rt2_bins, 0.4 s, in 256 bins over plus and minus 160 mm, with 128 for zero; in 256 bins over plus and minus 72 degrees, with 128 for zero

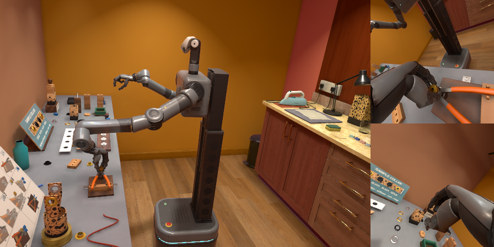R 527 -397 310, 57 -9 -82, 80 -14 58, 26, tips 16 25 124, 25 68 124, 6 68 124, -13 40 66. L 570 398 76, 0 0 -100, 58 82 0, 19, tips 17 -30 123, 25 -65 124, 6 -65 125, -14 -43 56. Base. Camera 421 1690 809, -19 -92 -34, -98 17 9

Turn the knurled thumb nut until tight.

0 128 128 128 128 128 128 187 128 128 128 128 128 128 128 128 128 128 128 128 128 128 128 128 128 151 200 128 136 130 128 123 129 128 123 129 128 128 128 128 128 128
